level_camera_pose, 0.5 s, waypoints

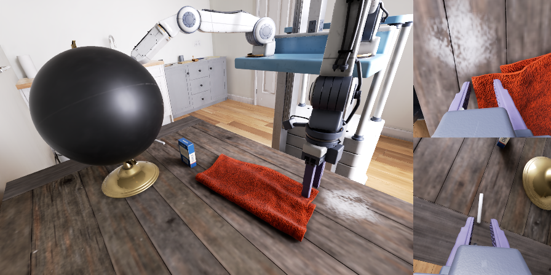R -265 298 747, 23 89 -40, -58 -21 -79, 27. L 233 362 371, 0 100 0, -78 0 -63, 39. Camera 381, -4 46 88, 100 9 0
R434574437523589460442479421027 L558590343500600500422500437039

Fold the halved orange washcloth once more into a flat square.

L557592342501600500422501437020
